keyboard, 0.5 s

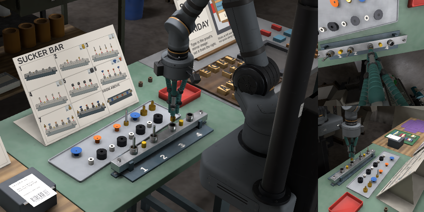R 93 922 1450, 0 100 0, 16 0 99, 6. Camera 1046, 3 53 85, 100 -5 0

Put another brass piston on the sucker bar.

> d1 f7 x6
